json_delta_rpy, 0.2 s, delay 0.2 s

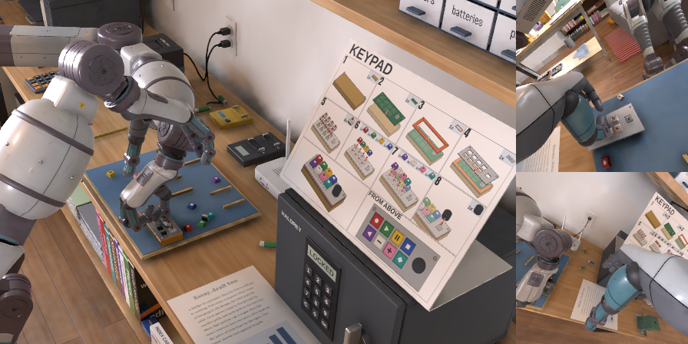R 498 -546 340, 0 0 -100, 100 0 0, 119, tips 21 -14 152, 30 130 154, 6 130 155. L 490 -373 55, 12 3 -99, 97 22 12, 3, tips 24 -40 133, 27 -72 136, 9 -54 93. Camera 243 -1535 1018, 34 75 -57, 92 -40 1

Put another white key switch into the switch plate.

{"right": {"position": {"x": 0.0, "y": 0.1, "z": 0.0}}, "left": {"position": {"x": -10.4, "y": 8.0, "z": 4.1}, "rotation": {"roll": -0.1, "pitch": 1.4, "yaw": -12.0}, "grip": 0.00, "thumb": {"thumb_x": 0.0, "thumb_y": -1.2, "thumb_z": -0.1}, "index": {"index_x": 0.0, "index_y": 0.9, "index_z": -0.5}}}
